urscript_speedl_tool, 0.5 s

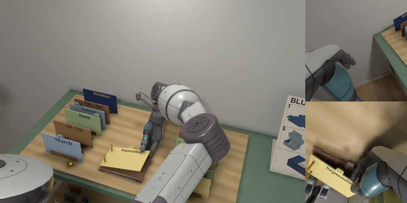R -28 919 899, -34 3 -94, 16 99 -3, 0, tips 21 48 153, 33 69 154, 9 68 154. L -709 742 991, 0 100 0, -21 0 -98, 119, tips 21 13 152, 30 -130 154, 6 -130 154. Base. Camera 985, 0 61 80, 100 -1 0

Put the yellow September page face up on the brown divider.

speedl(in_tool([-0.001, -0.001, 0.009, -0.37, 0.06, -0.05]), a=5) # right
rq_move(230) # right
set_thumb([0.000, -0.015, 0.001]) # right
set_index([0.001, 0.012, 0.000]) # right
set_middle([0.000, 0.016, 0.000]) # right
speedl(in_tool([0.000, 0.000, 0.000, 0.00, 0.00, 0.00]), a=5) # left
rq_move(0) # left
set_thumb([0.000, 0.000, 0.000]) # left
set_index([0.000, 0.000, 0.000]) # left
set_middle([0.000, 0.000, 0.000]) # left
set_base([0.000, 0.000, 0.000])
